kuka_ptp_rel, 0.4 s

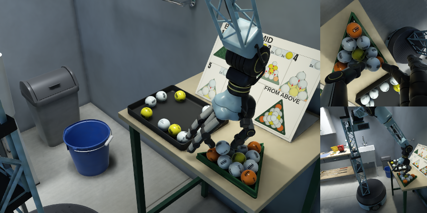R joints 84 88 33 86 -72 40 -141, 368 -524 81, -10 11 -99, -63 76 14, 44, tips 0 -35 176, 30 99 175, 0 33 178, -30 96 176. Torso joints 917. Camera -353 -852 736, 66 51 -56, 59 -80 -3

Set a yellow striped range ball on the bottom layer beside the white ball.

PTP_REL {A1 0.25, A2 -0.26, A3 0.29, A4 0.42, A5 -0.27, A6 0.24, A7 0.24}
GRIP(47.0)
SET_index({index_x 0.0, index_y 22.2, index_z -15.4})
SET_ring({ring_x 0.0, ring_y 26.2, ring_z -16.2})
SET_torso({t1 1.3})
